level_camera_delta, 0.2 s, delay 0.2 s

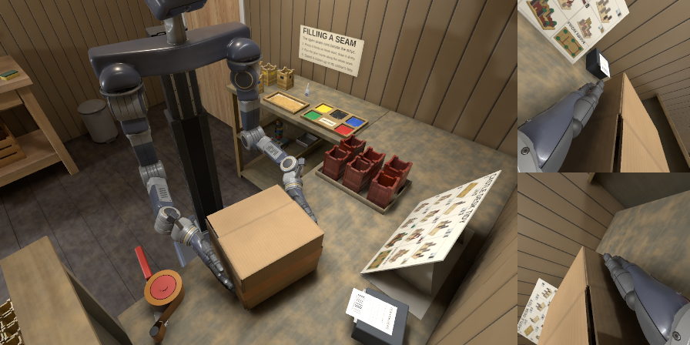R -90 736 468, 99 5 10, 8 34 -94, 29, tips 55 104 75, 27 143 97, 5 153 102, -17 142 102, -40 123 85. L 67 737 559, -58 4 -81, -77 -34 54, 30, tips 56 -104 74, 26 -143 97, 5 -153 102, -18 -145 97, -40 -123 85. Base. Camera 862, -2 67 74, 100 3 0

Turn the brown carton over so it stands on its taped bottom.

R508505509488501493501t501500500i500500500m500500500r500503496l500500500 L487505497489498493499t500500500i500500500m499501500r500501500l500501501 B500500500
